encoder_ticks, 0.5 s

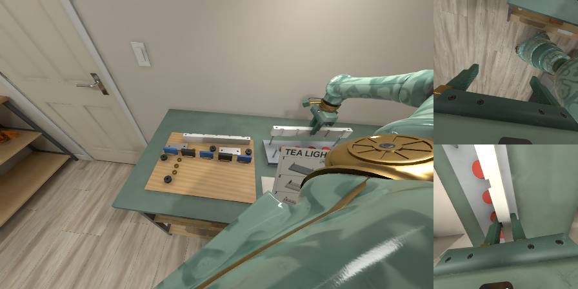R joints 58 101 -86 74 127 -74 -61, 229 -707 998, 1 1 -100, 78 -63 0, 22. L joints 108 68 -87 127 148 -124 59, 344 290 1197, 0 0 -100, -70 -72 0, 110. Torso joints 430. Base. Head -37 49. Camera 100 -48 1465, 53 -40 -75, -60 -80 0
2712,3197,1070,2893,3495,1204,1355,22,3281,2827,1054,3492,3730,639,2716,110,430,0,0,2048,1626,2601

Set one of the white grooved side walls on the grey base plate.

2708,3191,1062,2888,3495,1220,1347,0,3281,2827,1054,3492,3730,639,2715,110,430,0,0,2048,1626,2601
